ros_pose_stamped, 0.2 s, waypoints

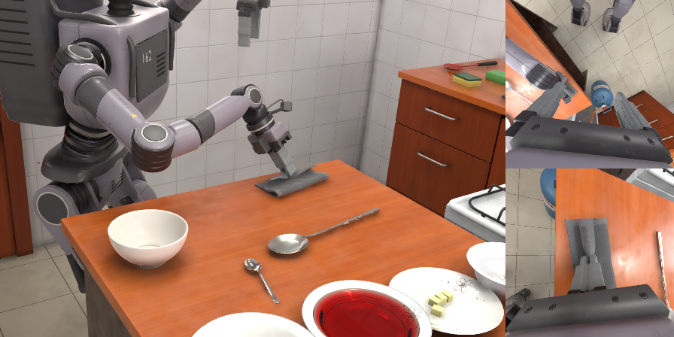R 548 -123 30, 54 7 -84, 74 -50 44, 5. L 404 0 322, 0 0 -100, 0 100 0, 94. Camera 747 -1525 650, -19 90 -40, 97 22 5
right_pose: {position: {x: 0.5485, y: -0.1232, z: 0.0302}, orientation: {x: 0.825, y: 0.487, z: 0.262, w: 0.114}}
right_gripper: {position: 0.0047}
left_pose: {position: {x: 0.4038, y: -0.0002, z: 0.3224}, orientation: {x: 0.001, y: -1.000, z: 0.000, w: 0.000}}
left_gripper: {position: 0.0940}

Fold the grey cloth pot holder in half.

right_pose: {position: {x: 0.5486, y: -0.1233, z: 0.0317}, orientation: {x: 0.825, y: 0.487, z: 0.261, w: 0.114}}
right_gripper: {position: 0.0297}
